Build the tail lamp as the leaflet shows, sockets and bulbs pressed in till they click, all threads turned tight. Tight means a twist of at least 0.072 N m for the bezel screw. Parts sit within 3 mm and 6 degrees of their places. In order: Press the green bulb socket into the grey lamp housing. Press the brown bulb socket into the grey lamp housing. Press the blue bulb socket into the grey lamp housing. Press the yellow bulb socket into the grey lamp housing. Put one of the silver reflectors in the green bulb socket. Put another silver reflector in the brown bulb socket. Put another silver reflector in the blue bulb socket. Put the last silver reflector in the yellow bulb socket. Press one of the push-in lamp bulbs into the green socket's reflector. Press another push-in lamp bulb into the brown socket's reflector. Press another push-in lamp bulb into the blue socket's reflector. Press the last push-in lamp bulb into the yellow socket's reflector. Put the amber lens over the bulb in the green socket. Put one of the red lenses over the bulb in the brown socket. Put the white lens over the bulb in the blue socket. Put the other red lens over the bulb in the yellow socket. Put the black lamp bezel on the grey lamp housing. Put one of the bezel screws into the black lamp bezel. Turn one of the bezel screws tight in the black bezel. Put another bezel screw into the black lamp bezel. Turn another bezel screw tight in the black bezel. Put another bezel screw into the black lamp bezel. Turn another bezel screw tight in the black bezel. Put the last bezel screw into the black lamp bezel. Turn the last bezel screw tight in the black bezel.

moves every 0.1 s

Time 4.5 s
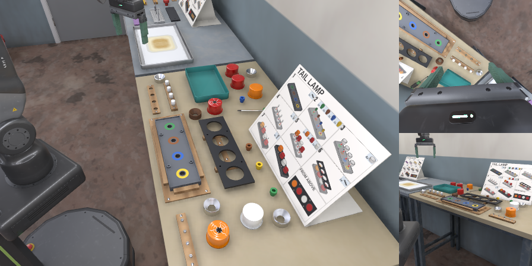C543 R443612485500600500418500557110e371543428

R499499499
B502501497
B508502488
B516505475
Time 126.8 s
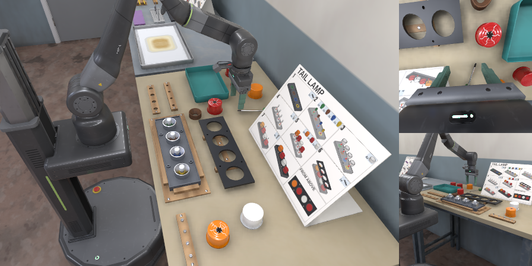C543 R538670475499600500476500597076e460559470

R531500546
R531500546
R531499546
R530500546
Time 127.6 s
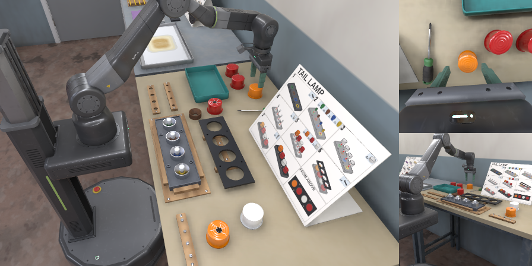C543 R562672511500600499476501597076e477579490

R505506507
hold
hold
hold
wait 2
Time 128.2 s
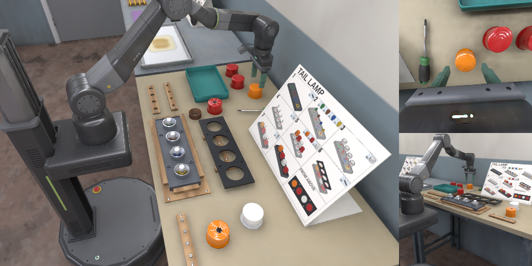C543 R563673512500600500476500597076e479582491

R498499498
R498499497
R499499498
hold
hold
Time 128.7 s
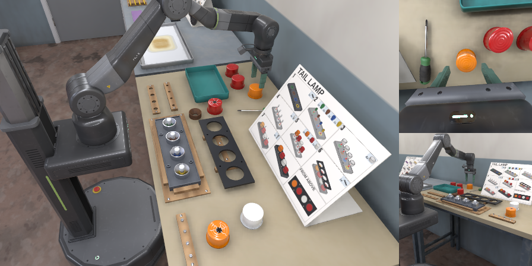C543 R563673512500600500476500597076e479581491

R499507501
R498515501
R498519501
R499517500
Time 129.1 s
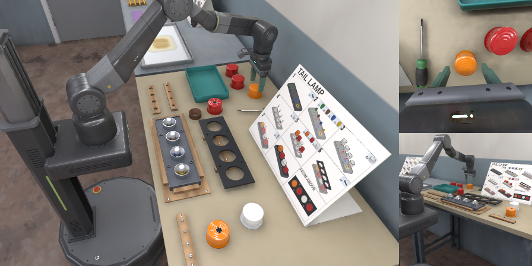C543 R562679512500600500476500597076e480583491

R499513500
R499509499
R499505499
hold
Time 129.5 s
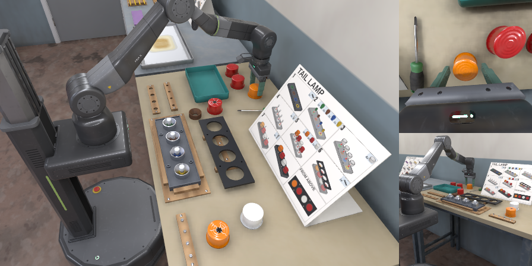C543 R562683512500600500476500597076e481585492

hold
R499499500500500500477
hold
hold
hold
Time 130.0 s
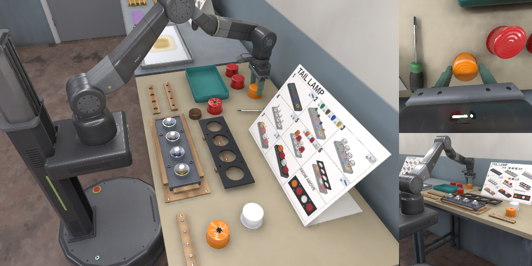C543 R562684512500600500476500597056e481585492

R499499499
hold
hold
R499499499500500500495
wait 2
R499484499
R496469498
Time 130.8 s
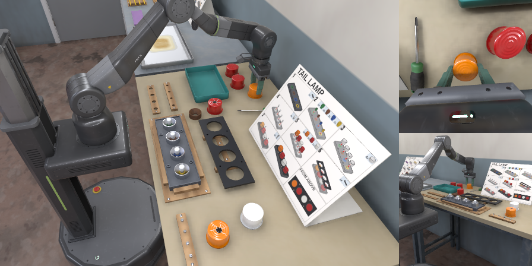C543 R562681512500600499476500597056e480584492

R488458493
R478456486
R467465478
R457480473
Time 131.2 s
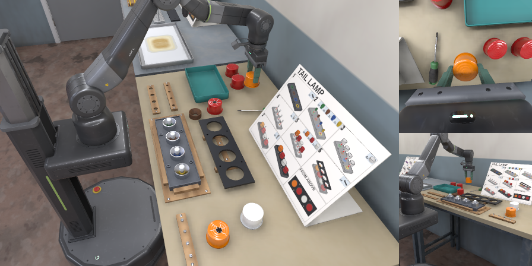C543 R554665506500600500476500597056e470571486

R453492470
R452497469
R451499469
R451499469
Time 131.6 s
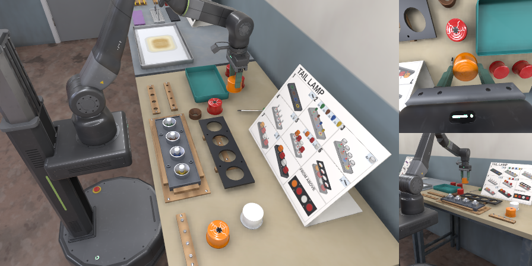C543 R533663493500600500476500597056e455557478

R451499470
R451499470
R451499469
R452499469
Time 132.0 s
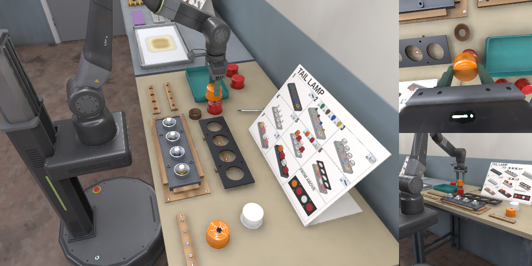C543 R512663480500600500476500597056e439548469

R452499470
R451499469
R451499469
R452499470
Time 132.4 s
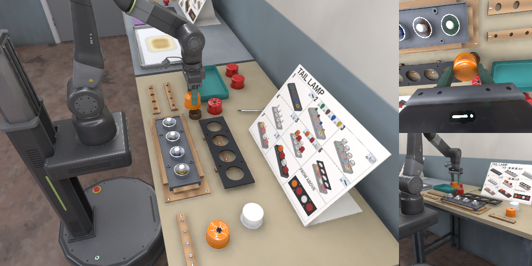C543 R492663466500600500476500597056e423543461

R454501472
R458503474
R469507481
R481509488
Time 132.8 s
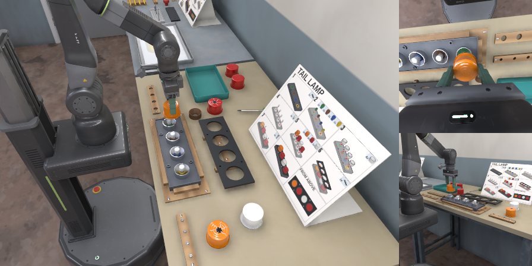C543 R474664455500600500476500597056e409541456

R492507495
hold
R500500500
hold
hold
